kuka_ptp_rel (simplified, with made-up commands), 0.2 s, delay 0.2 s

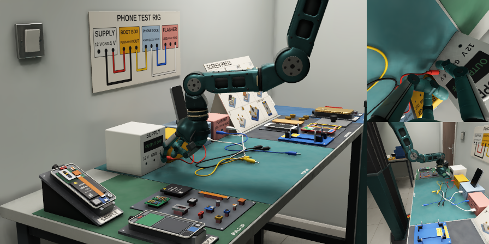R joints -27 8 78 1 -90 23, 458 162 35, 58 4 -81, 81 7 58, 39, tips 0 29 107, 24 14 156, -23 13 153. Torso joints 819. Base. Camera -382 1265 454, 57 -79 -22, -81 -59 -1

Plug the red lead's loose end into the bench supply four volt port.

PTP_REL {A1 -0.09, A2 -0.18, A3 0.32, A4 -0.03, A5 -0.09, A6 0.09}
GRIP(34.8)
